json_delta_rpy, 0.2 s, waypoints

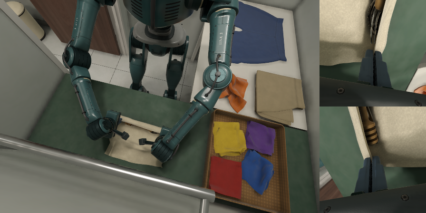R 475 -110 822, -42 5 -90, 90 -12 -43, 2. L 505 126 824, -44 6 -90, -89 11 44, 2. Base. Camera 638 89 1530, -36 -2 -93, -17 99 5

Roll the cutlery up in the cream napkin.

{"right": {"position": {"x": 3.0, "y": -0.7, "z": -2.9}, "rotation": {"roll": 0.1, "pitch": -0.2, "yaw": 0.0}, "grip": 0.00}, "left": {"position": {"x": 2.9, "y": -0.5, "z": -2.4}, "rotation": {"roll": 0.3, "pitch": -0.6, "yaw": 0.0}, "grip": 0.05}, "base": {"forward": 0.0, "left": -0.1, "turn_left": 0.0}}
